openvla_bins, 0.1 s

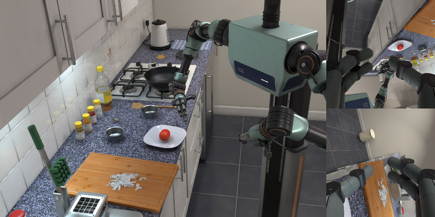R 103 40 1878, 11 65 -75, -29 -70 -66, 20, tips 0 -20 146, 12 18 147, -12 18 147. L 303 113 1322, -13 33 94, -99 -2 -13, 23, tips 0 21 146, 12 -19 147, -12 -19 147. Camera 1115, -6 -87 -48

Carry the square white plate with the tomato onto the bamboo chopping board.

128 130 131 127 138 137 42 128 128 128 128 128 128 128 128 128 119 137 140 139 122 113 46 128 128 128 128 128 128 128 128 128
